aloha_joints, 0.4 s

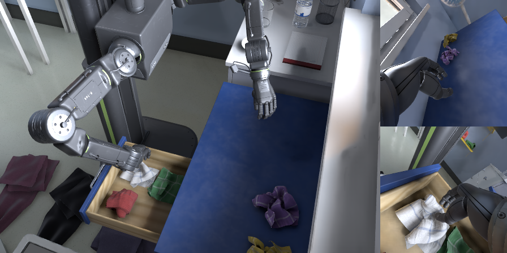R joints 39 105 -102 132 114 -34 -112, 133 -312 57, 0 3 -100, -22 98 3, 21, tips 13 22 105, 18 56 105, 4 56 105, -10 57 102, -24 58 92. L joints 107 9 -109 86 93 -37 23, 527 -129 276, 3 -4 -100, -53 85 -5, 29, tips 13 -19 104, 18 -60 105, 3 -61 105, -11 -60 102, -24 -62 92. Torso joints 565. Base. Camera 606 -992 1217, -23 60 -77, 95 32 -3
[1.865, 0.153, -1.909, 1.505, 1.627, -0.649, 0.403, 0.36, 0.013, -0.019, 0.104, 0.018, -0.060, 0.105, 0.003, -0.061, 0.105, -0.011, -0.060, 0.102, -0.024, -0.062, 0.092, 0.686, 1.828, -1.778, 2.297, 1.998, -0.595, -1.958, 0.27, 0.013, 0.022, 0.105, 0.018, 0.056, 0.105, 0.004, 0.056, 0.105, -0.010, 0.057, 0.102, -0.024, 0.058, 0.092, 0.565, 0.000, 0.000, 0.000]

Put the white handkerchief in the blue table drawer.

[1.865, 0.152, -1.908, 1.503, 1.627, -0.649, 0.402, 0.36, 0.013, -0.018, 0.104, 0.018, -0.061, 0.105, 0.003, -0.061, 0.105, -0.011, -0.060, 0.102, -0.024, -0.061, 0.093, 0.759, 2.000, -1.717, 2.322, 2.180, -0.691, -1.975, 0.26, 0.013, 0.022, 0.105, 0.018, 0.057, 0.105, 0.004, 0.057, 0.105, -0.010, 0.057, 0.102, -0.024, 0.058, 0.092, 0.565, 0.000, 0.000, 0.000]
